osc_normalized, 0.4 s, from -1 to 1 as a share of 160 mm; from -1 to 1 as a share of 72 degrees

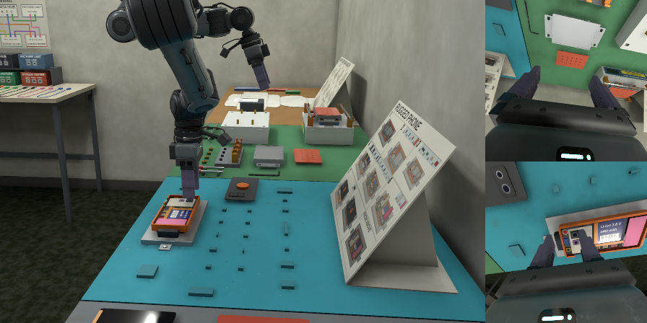R 113 -172 57, 0 0 -100, 0 -100 0, 48. L 276 248 256, 34 0 -94, 0 100 0, 94. Base. Camera 311 -1169 458, -7 95 -31, 100 8 1

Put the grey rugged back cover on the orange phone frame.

[0.344, 0.516, -0.016, 0.006, 0.004, -0.011, -0.02, 0.000, 0.000, 0.000, 0.000, 0.000, 0.000, -1.00, 0.000, 0.000, 0.000]
